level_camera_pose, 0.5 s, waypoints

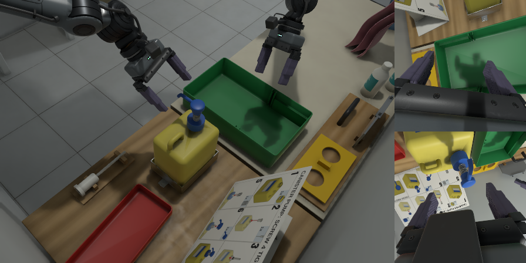R -18 589 534, 62 75 -22, 52 -19 83, 94. L 258 647 669, -24 82 -52, -45 38 81, 94. Base. Camera 887, 6 82 58, 100 -7 0
R495647383562575478552481583094 L565662417476582448455538581094 B500500500

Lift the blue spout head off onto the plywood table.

R498646386567570477533500594094 L564662417476582448454538581094
